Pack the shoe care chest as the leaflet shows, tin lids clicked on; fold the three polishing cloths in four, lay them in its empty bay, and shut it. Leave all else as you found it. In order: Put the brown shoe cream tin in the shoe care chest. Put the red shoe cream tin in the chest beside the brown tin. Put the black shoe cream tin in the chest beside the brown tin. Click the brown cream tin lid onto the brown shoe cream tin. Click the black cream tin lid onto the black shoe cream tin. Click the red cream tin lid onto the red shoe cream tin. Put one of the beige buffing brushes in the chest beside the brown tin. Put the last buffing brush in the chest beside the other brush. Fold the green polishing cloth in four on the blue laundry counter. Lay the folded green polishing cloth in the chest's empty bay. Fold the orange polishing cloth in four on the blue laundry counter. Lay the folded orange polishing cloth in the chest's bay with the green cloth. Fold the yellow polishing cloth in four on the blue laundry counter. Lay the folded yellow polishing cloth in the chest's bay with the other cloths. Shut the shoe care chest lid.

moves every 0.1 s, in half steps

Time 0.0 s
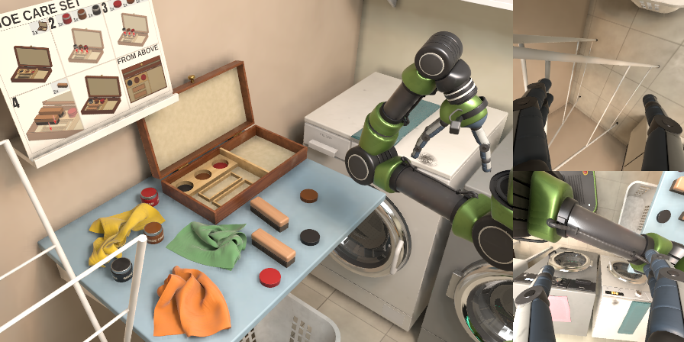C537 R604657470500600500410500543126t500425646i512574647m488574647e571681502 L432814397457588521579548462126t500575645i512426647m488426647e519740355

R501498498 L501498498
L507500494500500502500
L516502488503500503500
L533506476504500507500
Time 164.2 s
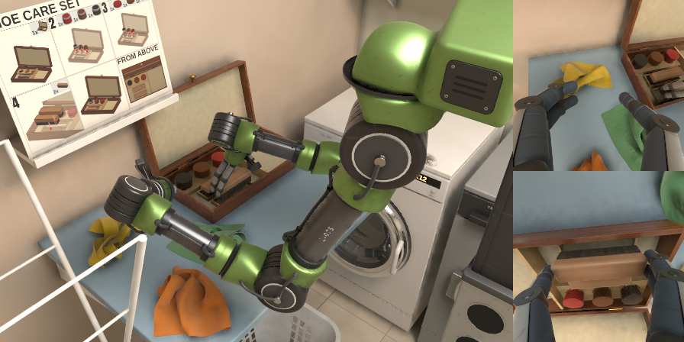C537 R481719535484597516432500426126t500426646i512572647m488571647e563674495 L431694482466567566588497548059t500539646i512462646m488463646e512687411

R502506500
Rt500517505m500484504
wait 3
R504500501
R504502499
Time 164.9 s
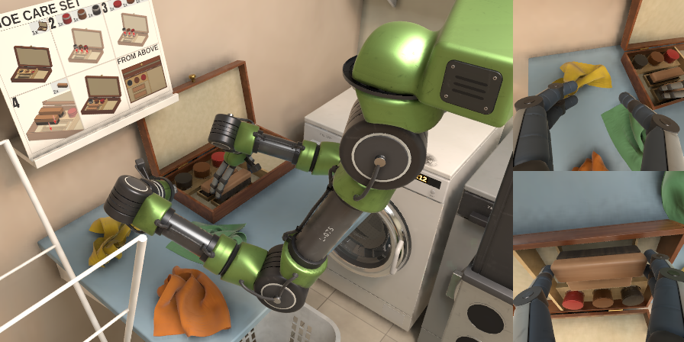C537 R481720535483597516432500427126t500426646i512572647m488571647e563675495 L431694482466567566588497548059t500539646i512462646m488463646e512687411

R506504499
R506506499
R506508499
R506510499
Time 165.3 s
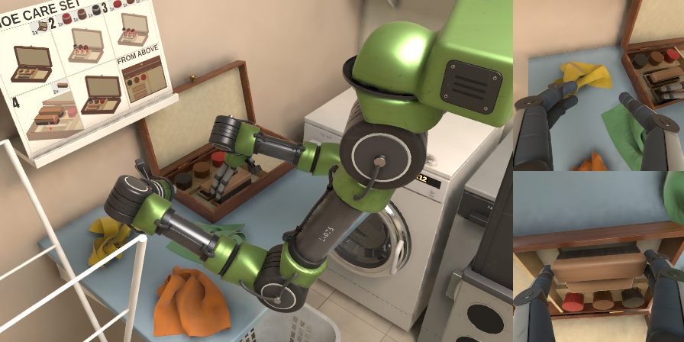C537 R481721534483597516432500427126t500426646i512572647m488571647e563675495 L431694482466567566588497548059t500539646i512462646m488463646e512687411

R504510499
R504510499
R502510501
R502512501
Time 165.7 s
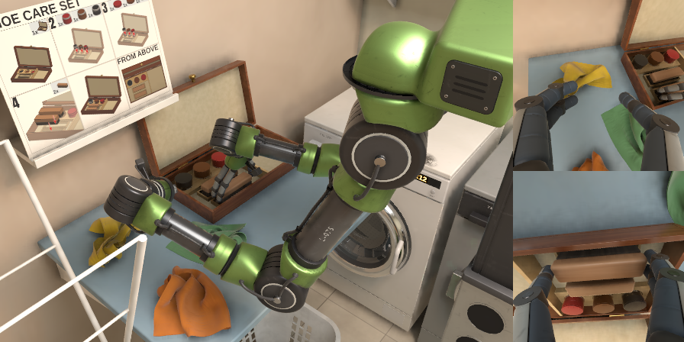C537 R482723534483597516432500427126t500426646i512572647m488571647e564675495 L431694482466567566588497548059t500539646i512462646m488463646e512687411

R502512501
R504512499
R504510499
R504510499
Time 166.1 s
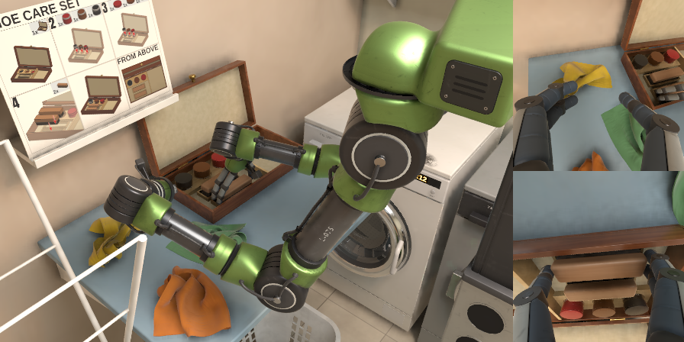C537 R482726534483597516432500427126t500426646i512572647m488571647e564675495 L431694482466567566588497548059t500539646i512462646m488463646e512687411

R504508499
R502498500
hold
R502498501
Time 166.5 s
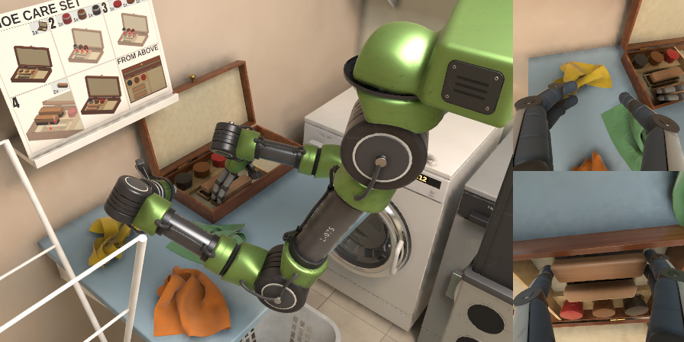C537 R482726534483597516432500427126t500426645i512572647m488571647e564675495 L431694482466567566588497548059t500539646i512462646m488463646e512687411

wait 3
Rt500514504i500490503m500487503
Rt500506502i500496502m500495502
Rt500499500i500501500m500501500
hold
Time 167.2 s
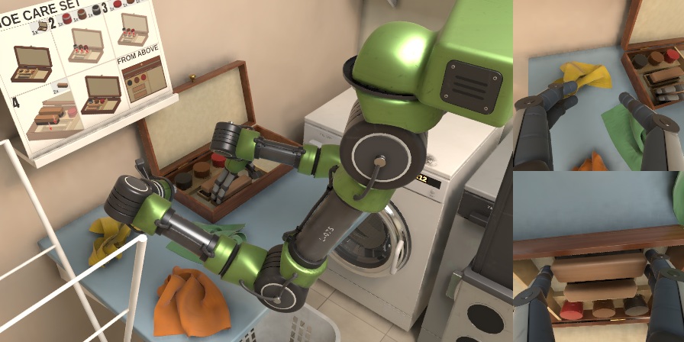C537 R482726534483597516432500427126t500424645i512574647m488573646e564675495 L431694482466567566588497548059t500539646i512462646m488463646e512687411

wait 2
R504496499
R504492499
R504488499i500498501
R502484500t500502501
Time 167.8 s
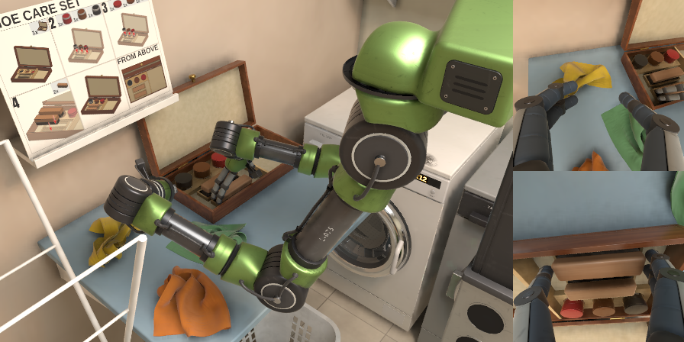C537 R482725534483597516432500427126t500424645i512573647m488573646e564675495 L431694482466567566588497548059t500539646i512462646m488463646e512687411

R502482500
R502482501
R502480501
R502476501i500501500
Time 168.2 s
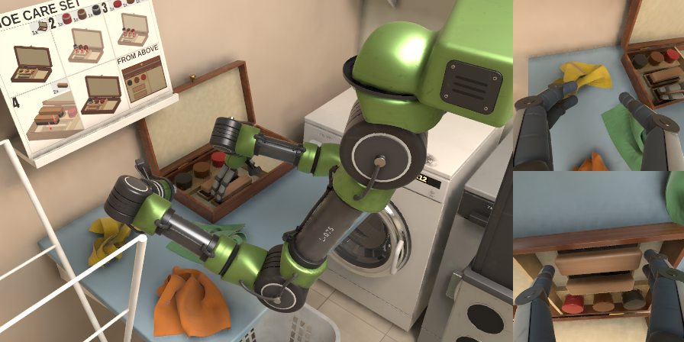C537 R482722534483597516432500427126t500426646i512572647m488572647e564675495 L431694482466567566588497548059t500539646i512462646m488463646e512687411

R504470499t500499500m500501500
R504466499
R504468499i500500499
R502472500m500501500
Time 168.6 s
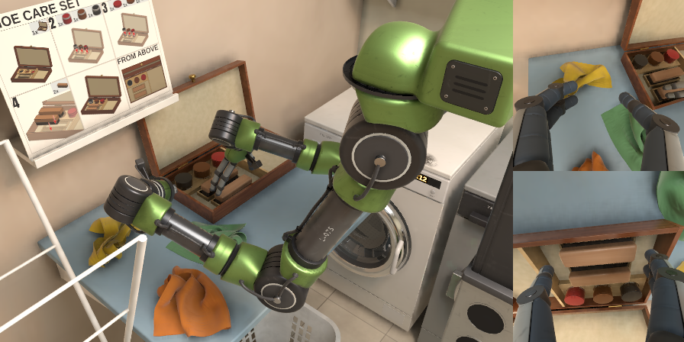C537 R482717534483597516432500427126t500424646i512573647m488573646e563675495 L431694482466567566588497548059t500539646i512462646m488463646e512687411

Ri500501499
R502490501
Ri500501500
hold
hold
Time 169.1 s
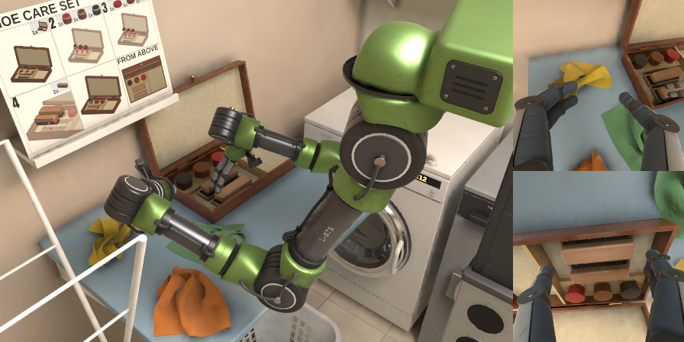C537 R482715534483597516432500427126t500424646i512574646m488574646e563675495 L431694482466567566588497548059t500539646i512462646m488463646e512687411

hold
R502490500e496488501 L504488499e498490500
R502474500e496472501 L504472499e498474500
R502454500e496456501 L502454500e496456501
R504438499e496446501 L502438501e495446503
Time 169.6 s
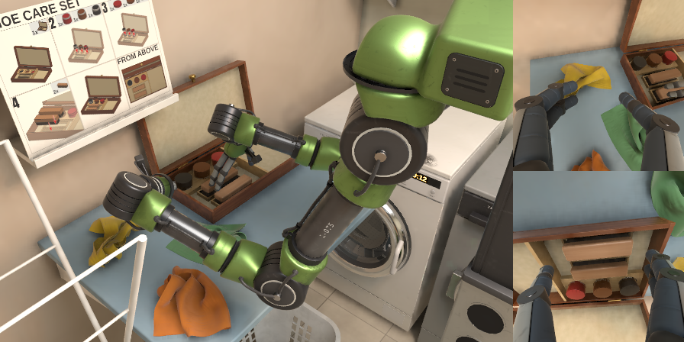C537 R481712534483597516432500427126t500424646i512574646m488574646e563671495 L431691482466567566588497548059t500539646i512462646m488463646e512684411

R504434499e496442501 L504434501e495444503
R504438499e497442503 L504436501e497444503
R504442501e497442503 L504440499e496444501
R504444501e497442503 L502444500e496444501
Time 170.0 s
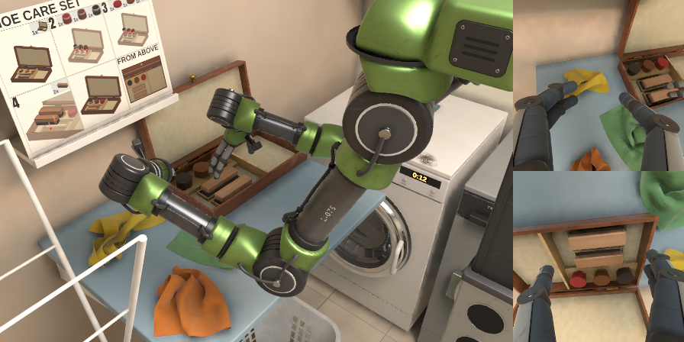C537 R482701534483597516432500427126t500424646i512574646m488574646e563662495 L431680482466567566588497548059t500539646i512462646m488463646e512674411

R504452501e499444502 L502452500e500446500
R504468499e498456500 L502468501e502456500
hold
hold
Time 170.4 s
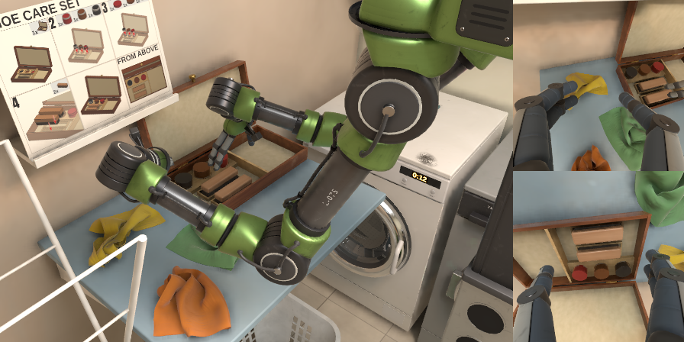C537 R482695534483597516432500427126t500424646i512574646m488574646e563655495 L431674482466567566588497548059t500539646i512462646m488463646e512667411

R502498501
hold
hold
L504496499
R502498501500500502500t500506500i500494500m500494500 L504498499t500495499i500506500m500505500
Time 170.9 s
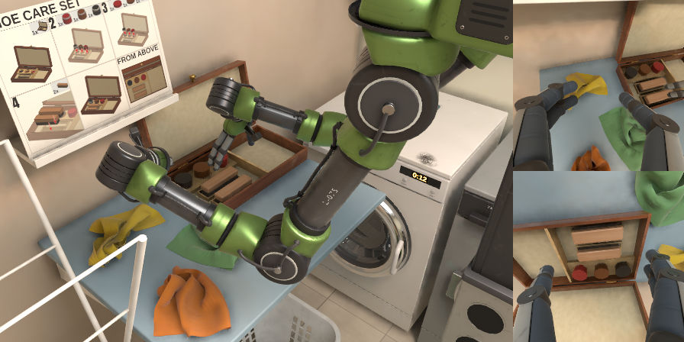C537 R482695534483597516432500427126t500424646i512574646m488574646e563655495 L431674482466567566588497548059t500539646i512462646m488463646e512667411

R503504503500504508500t500512500i500488500m500487500 L506506499498500499500i500510500
R502512508500510516500i500488500m500488500 L508518500493502497500t500495500i500505500m500505500
R501522514500518527500t500510500i500489500m500489500 L510534500486504495500t500495500i500505500m500505500
R503530520498524533500t500510500i500489500m500489500 L513548501482506494500t500496500i500503500m500505500
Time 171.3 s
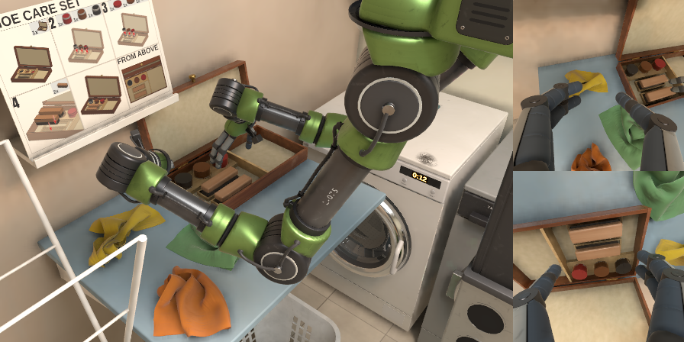C537 R481697535477596517429495430107t500437646i512561647m488561647e565656495 L432677482468569564588497547048t500533645i512469646m488468646e512667411

R502532524497526538500t500511500i500489500m500488500 L515562501475508491500t500499500i500502500m500501500
R504532524497528538500t500510500i500489500m500489500 L517572502473508490500t500489497i500509498m500508498
R504528524497530538500t500510500i500489500m500488500 L517576502471510490500t500498500i500501500m500502500
R505526521494530536500t500510500i500489500m500488500 L516576500471510490500t500489497i500509498m500509498
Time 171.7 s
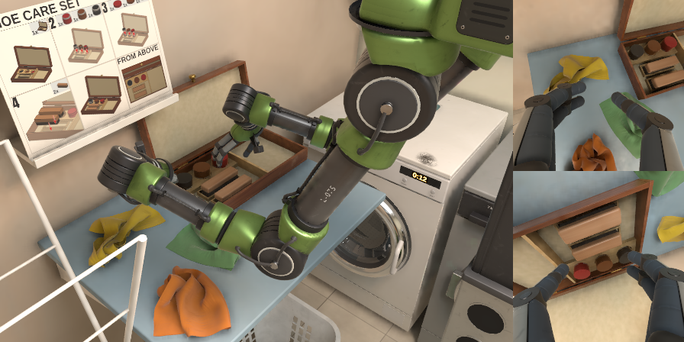C537 R481702540460589520422478442081t500449646i512548647m488547647e572661496 L434689482475580555590499543035t500526644i512475646m488474646e511666414

R507524521494532536500t500510500i500489500m500488500 L516578500471510489500t500503502i500497501m500498501
R509522522492532535500t500510500i500488500m500488500 L516578500471508489500m500498501
R513520520492532535500t500511500i500488500m500488500 L516572500473508490500
R515516521491532533500t500512500i500488500m500488500 L515560501478506493500
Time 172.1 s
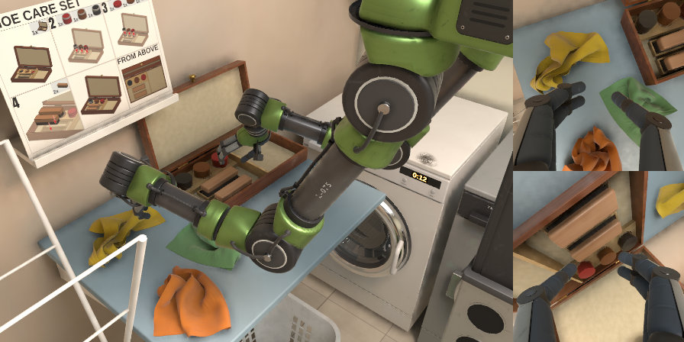C537 R481706543447581525419459458056t500461646i512535647m488533647e579664496 L436702481483589542592500538038t500528646i512473646m488473647e508664417

R517514521491532533500t500512500i500495500m500495500 L513544501482506494500t500501500
R519512518491534533500t500506500i500494500m500495500 L508530500
R519512518489534533500i500499500m500499500 L506514501493502497500
R523512517489534531500t500505498i500494499m500494499
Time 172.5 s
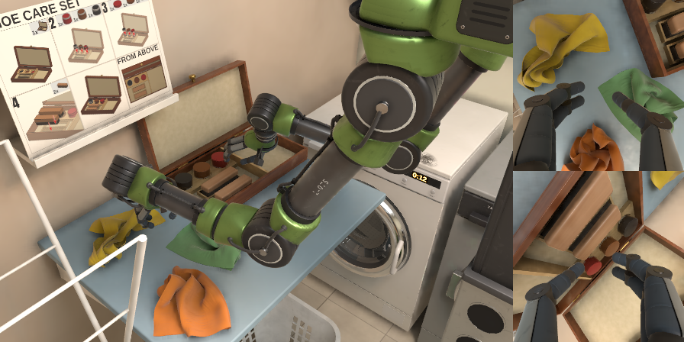C537 R483709547438571533422442476039t500471646i512527647m488526647e586667495 L438709481486593535593500536039t500529646i512472647m488472647e507663418

R525510519489534529500t500503499i500498500m500499500
R525508519489536529500t500508498i500495499m500495499 L502498500
R527510518487536530500t500500501i500499500m500501500
R528508516487536530500i500501500
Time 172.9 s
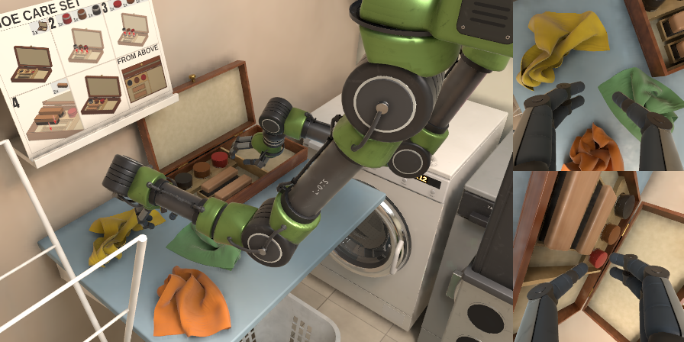C537 R487710550434563541430428496029t500477645i512524646m488523646e592669494 L438709481487593535593500536039t500529646i512472647m488472647e507663419

R532508515486536528500i500501500
R534508514486536528500t500499500
R536508514484536526500
R536508514484536526500
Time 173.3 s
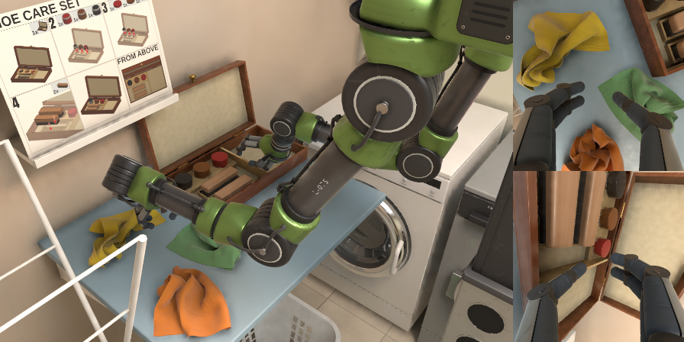C537 R492712553434556550444419516033t500474646i512525646m488525646e598671492 L438709481487593535593500536039t500529646i512472647m488472647e507663419

R536506512484536526500
R535508510483536525500
R532506507481536525500
R532506505481534525500
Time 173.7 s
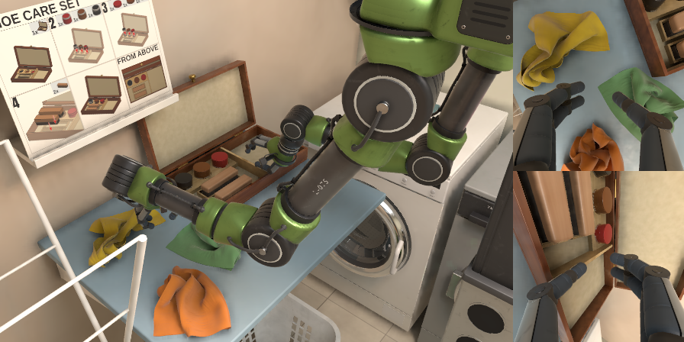C537 R498713555437552558462415535033t500474646i512525646m488525646e604672491 L438709481487593535593500536039t500529646i512472647m488472647e507663419

R529504501481534525500
R526506498479534525500
R523506494479534525500
R520504491477534526500
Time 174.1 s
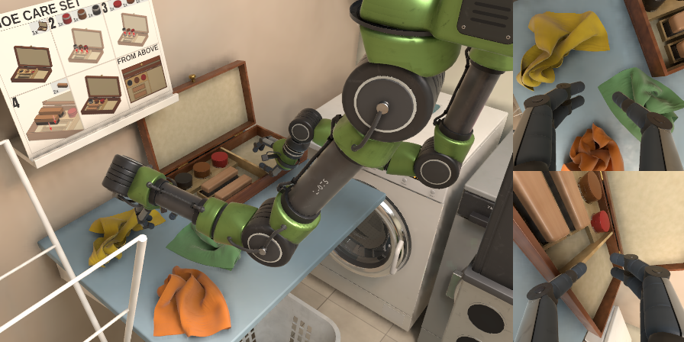C537 R502714555442550564483415551033t500474646i512525646m488525646e608673489 L438709481487593535593500536039t500529646i512472647m488472647e507663419

R518506488477534524500
R513504487478530522500
R508502490485520514500
hold
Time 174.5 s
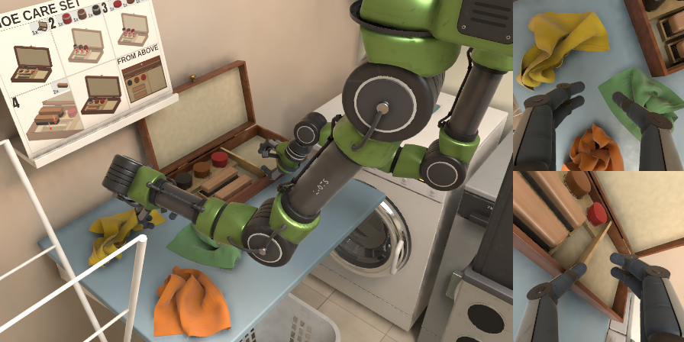C537 R504715554448552568503422562033t500474646i512525646m488525646e611673487 L438709481487593535593500536039t500529646i512472647m488472647e507663419

hold
hold
hold
hold
R504502491492510508500
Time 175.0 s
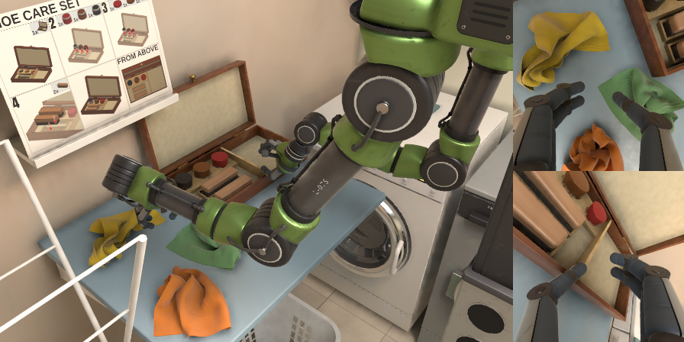C537 R504715553448552568504422563033t500474646i512525646m488525646e611673487 L438709481487593535593500536039t500529646i512472647m488472647e507663419

R504504483483520516500
R502504475475528523500
R500504473473530523500
R499506469470530521500
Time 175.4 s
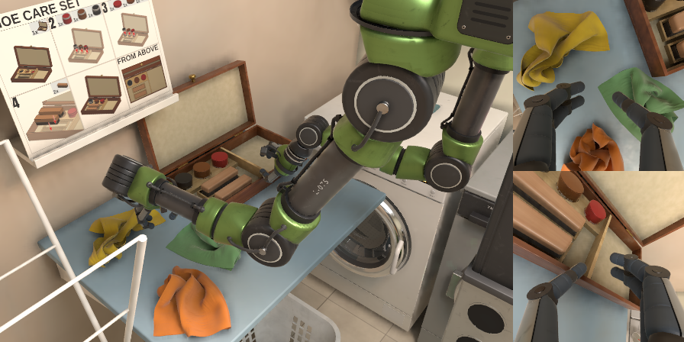C537 R504716550453556568523433571033t500474646i512525646m488525646e613673486 L438709481487593535593500536039t500529646i512472647m488472647e507663419

R498508467468528522500
R498506466468528522500
R498506466468528520500
R499506463465528519500
